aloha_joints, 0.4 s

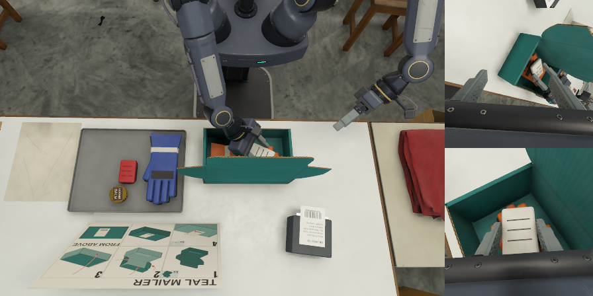R joints -23 51 -16 97 75 29 60, 548 39 887, 30 64 -71, 91 -42 0, 53. L joints 25 18 1 106 37 47 -17, 485 267 987, 41 -58 -71, 41 -58 71, 96. Torso joints 508. Base. Camera 809 -113 1741, -31 3 -95, 0 100 3
[0.435, 0.314, 0.011, 1.843, 0.644, 0.816, -0.299, 0.87, -0.400, 0.894, -0.273, 1.694, 1.310, 0.498, 1.049, 0.48, 0.508, 0.000, 0.000, 0.000]

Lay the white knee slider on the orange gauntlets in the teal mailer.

[0.436, 0.313, 0.011, 1.843, 0.644, 0.818, -0.298, 0.87, -0.351, 0.989, -0.245, 1.626, 1.294, 0.547, 0.975, 0.40, 0.507, 0.000, 0.000, 0.000]
